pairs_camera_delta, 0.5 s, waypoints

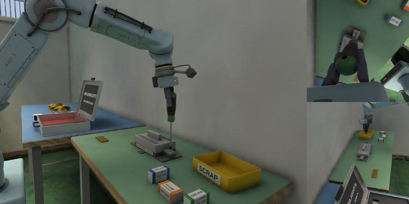R 54 3 650, 16 98 7, -38 12 -92, 31. Base. Camera 278, 1 -99 -12

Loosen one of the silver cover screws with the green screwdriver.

position x=-1 y=-40 z=-1 rotation rx=+0.0 ry=+5.1 rz=+0.8 grip=-9 | base forward=+0 left=+0 turn_left=+0.0
